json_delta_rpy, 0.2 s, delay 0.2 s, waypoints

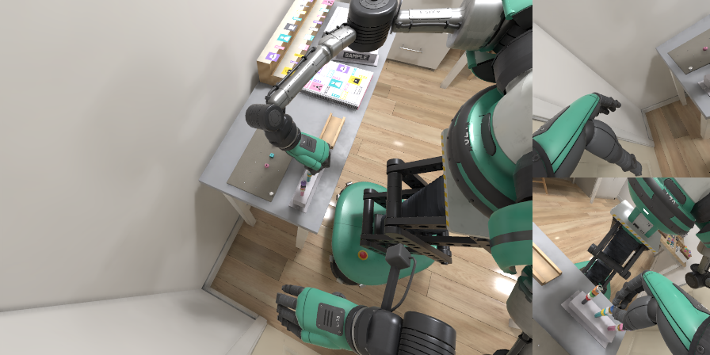R 405 31 965, 0 1 -100, -100 0 0, 2, tips 15 37 124, 24 54 125, 6 56 125, -10 43 56, -22 42 50. L 355 347 1017, 0 0 -100, -100 0 0, 96, tips 15 12 123, 21 -106 124, 4 -106 125, -13 -107 122, -28 -104 102. Base. Camera 405 320 1537, 17 -36 -92, -97 -22 -10

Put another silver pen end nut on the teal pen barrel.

{"right": {"position": {"x": 0.2, "y": 0.1, "z": 2.7}, "grip": 0.00, "thumb": {"thumb_x": 1.0, "thumb_y": 9.3, "thumb_z": -2.8}, "index": {"index_x": -1.1, "index_y": -4.0, "index_z": -1.5}, "middle": {"middle_x": 0.5, "middle_y": -4.5, "middle_z": -1.5}, "ring": {"ring_x": -0.4, "ring_y": -0.5, "ring_z": -0.2}, "little": {"little_x": 0.7, "little_y": -0.8, "little_z": 0.7}}, "left": {"position": {"x": 0.1, "y": 0.1, "z": -0.6}}, "base": {"forward": -0.5, "left": -0.4, "turn_left": 0.0}}
